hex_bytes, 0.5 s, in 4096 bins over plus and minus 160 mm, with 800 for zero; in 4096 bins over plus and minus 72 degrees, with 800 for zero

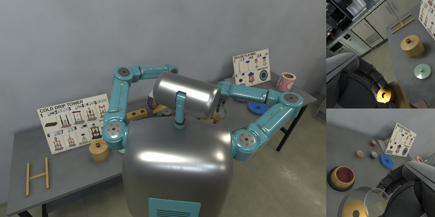R 344 783 927, 0 100 0, 47 0 88, 51, tips 15 11 124, 22 77 125, 4 78 125. L -35 775 923, -1 100 1, 71 0 71, 28, tips 15 -24 124, 22 -68 126, 4 -67 125. Base. Camera 1104, 1 65 76, 100 -2 0

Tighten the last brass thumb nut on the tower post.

8008008008008008009F38008008008008008008008008007FC7F88007F87F62AA9EE8008178007F37D98008007CE800800800800
